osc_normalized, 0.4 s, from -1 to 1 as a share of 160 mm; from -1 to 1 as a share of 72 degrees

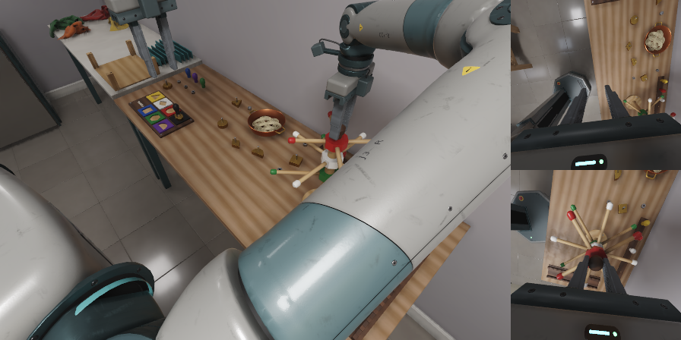R 685 -201 344, 0 0 -100, 98 -18 0, 33. L 521 211 498, 0 0 -100, 95 -31 0, 44. Base. Camera 113 -325 803, 56 39 -74, 52 -85 -5

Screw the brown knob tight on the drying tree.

[0.002, 0.000, -0.001, 0.000, 0.000, 0.222, 0.32, 0.000, 0.000, 0.000, 0.000, 0.000, 0.000, 0.31, 0.000, 0.000, 0.000]
